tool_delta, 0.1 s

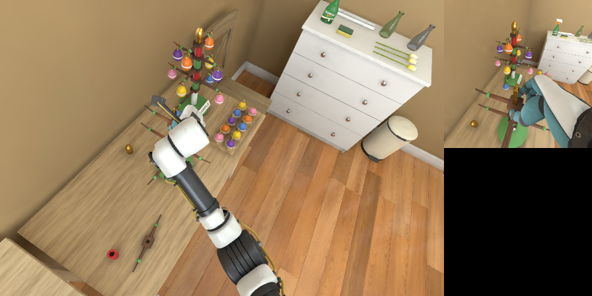R -48 596 445, -46 85 26, 49 -1 87, 17, tips 15 25 124, 15 69 125, 6 45 63, -10 42 56, -22 42 51. Base. Camera 904, 14 84 52, 99 -16 0

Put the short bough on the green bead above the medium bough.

R501500500500500500485t500511497i501489497m500499500r500499500l501499501 B500500500
